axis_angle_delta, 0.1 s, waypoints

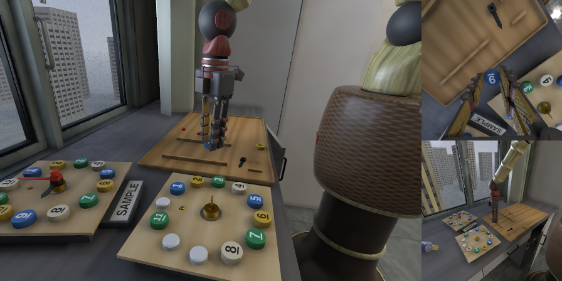R 490 347 115, 0 -1 -100, -90 44 -1, 31. Base. Camera 300 835 334, 34 -86 -39, -92 -38 5

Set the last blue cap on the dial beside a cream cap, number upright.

position: -3.1 8.5 0.7; rotation: 0.00 0.01 -1.00 18.0; gripper: 2.8
base: 0.1 -0.1 0.0
